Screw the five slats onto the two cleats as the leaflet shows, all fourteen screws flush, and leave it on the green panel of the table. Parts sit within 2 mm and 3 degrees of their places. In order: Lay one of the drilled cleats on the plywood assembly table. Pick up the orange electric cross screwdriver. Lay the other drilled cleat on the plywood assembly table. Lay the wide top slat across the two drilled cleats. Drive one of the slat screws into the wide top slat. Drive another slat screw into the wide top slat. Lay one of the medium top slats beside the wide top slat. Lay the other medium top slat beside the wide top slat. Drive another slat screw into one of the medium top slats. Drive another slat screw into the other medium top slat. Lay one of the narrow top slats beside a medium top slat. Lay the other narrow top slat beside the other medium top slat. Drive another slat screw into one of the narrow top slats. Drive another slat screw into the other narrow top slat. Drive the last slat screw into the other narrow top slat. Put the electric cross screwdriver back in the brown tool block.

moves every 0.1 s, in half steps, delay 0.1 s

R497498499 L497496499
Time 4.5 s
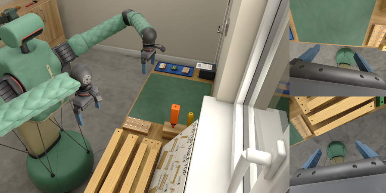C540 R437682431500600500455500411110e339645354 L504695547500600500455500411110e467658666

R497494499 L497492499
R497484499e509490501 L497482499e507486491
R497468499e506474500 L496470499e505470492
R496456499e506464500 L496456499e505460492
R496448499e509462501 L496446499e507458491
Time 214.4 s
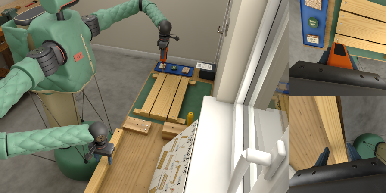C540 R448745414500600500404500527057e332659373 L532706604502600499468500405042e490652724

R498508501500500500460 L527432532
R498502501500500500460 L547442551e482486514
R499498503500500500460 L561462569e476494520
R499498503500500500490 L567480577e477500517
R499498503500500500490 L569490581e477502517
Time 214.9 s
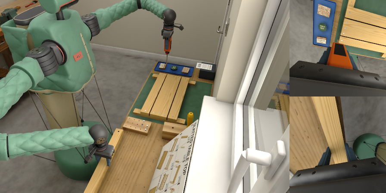C540 R448748414500600500404500527043e333658373 L540691614502600499468500405042e485649728

R499498503500500500490 L571490580
R498498501 L571488580
L567488577
L558490566
L549492555
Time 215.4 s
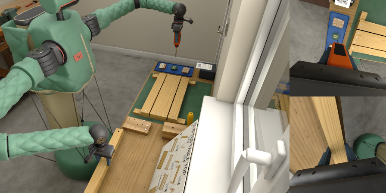C540 R448748414500600500404500527043e333659373 L559690634501600499468500405042e479650732

L536492541
L524492529
L511494515
L502496505
hold
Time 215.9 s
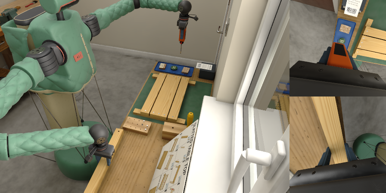C540 R448748415500600500404500527043e333659373 L568689644502600499468500405042e478651733

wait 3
R497498497 L499496498
hold
L497496499
hold
hold
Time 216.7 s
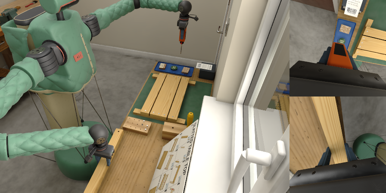C540 R448748414500600500404500527043e333659373 L568689644502600499468500405042e478651733

R499482498
R499462498
R498440501
R500432504
R510430513
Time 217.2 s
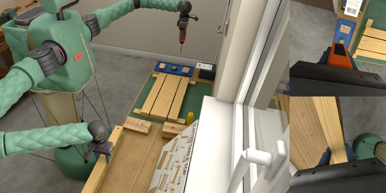C540 R448739414500600500404500527043e331659374 L568689644502600499468500405042e478651733

R526438528
R549456551e584472482
R568478570e620464479
R579492579e641462481
R580496581500502500500e641464488
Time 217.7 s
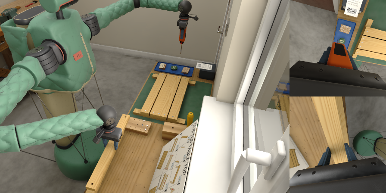C540 R462729428499600500404499527043e352652370 L568689644502600500468500405042e478650733

R578494581e646468498
R575496580e640474504
R577496580501500497500e639478512
R578496581501502497500e643478522
R578498581e642482529
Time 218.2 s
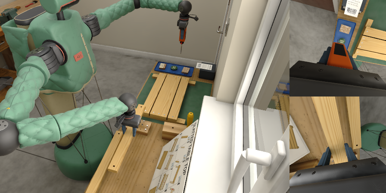C540 R481729447500600500404500529043e380646371 L568689644502600499468500405042e478650733

R578496581e638486535
R576496578e629488539
R576496578502502499500e624492543
R576496578e624494552
R577496580e622498557
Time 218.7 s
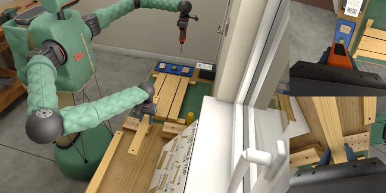C540 R502729468499600500405499530043e413642379 L568689644502600499468500405042e478650733

R577496580499500498500e614498559
R577496580e608504561
R574496579500502500500e604504566
R575496576e599502570
R579494579
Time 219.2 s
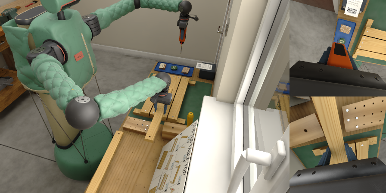C540 R525729491499600500405499531043e446640398 L568689644502600499468500405042e478650733

R577496580501502497500
R578496581
R577496580e587512586
R576494578e581510589
R576496578500502500500e579514594
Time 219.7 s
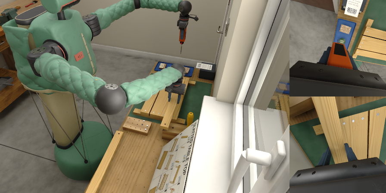C540 R544729510500600500405500532043e464642414 L568689644502600499468500405042e478650733

R579496579e576520597
R576498578e570520598
R574508577501500497500
R568520570501502497500
R551538552
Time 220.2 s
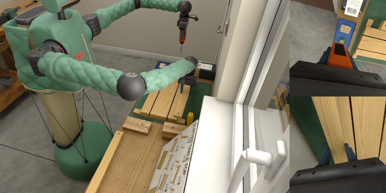C540 R566731533499600500406499534043e483646441 L568689644502600499468500405042e478650733

R534554531
R514554511
R503540501
R497518499
R497502499
